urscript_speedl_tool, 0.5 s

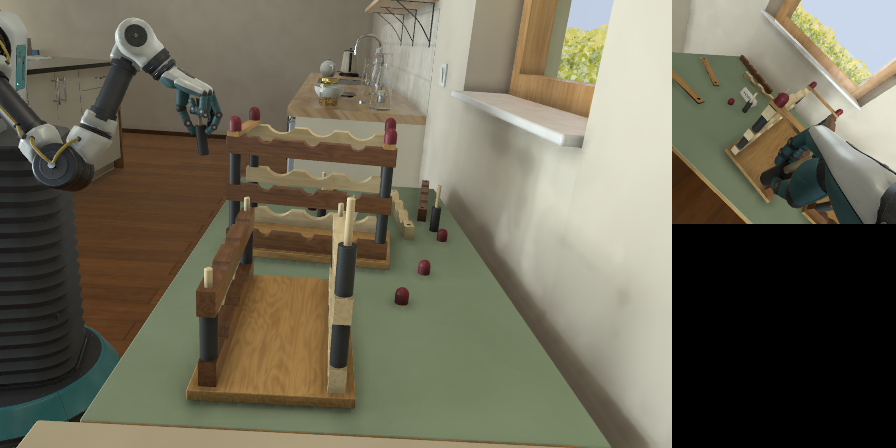R -288 203 1201, 12 99 0, 97 -12 20, 16, tips 15 31 124, 24 61 126, 6 63 125, -9 38 59, -21 40 54. Base. Camera 455, 2 32 95, 100 -7 0

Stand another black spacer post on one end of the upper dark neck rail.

speedl(in_tool([-0.202, 0.028, -0.118, 0.06, -0.07, 0.27]), a=5)
rq_move(252)
set_thumb([0.000, 0.000, 0.000])
set_index([0.000, 0.000, 0.000])
set_middle([0.000, 0.000, 0.000])
set_ring([0.000, 0.000, 0.000])
set_little([0.000, 0.000, 0.000])
set_base([0.000, 0.000, 0.000])
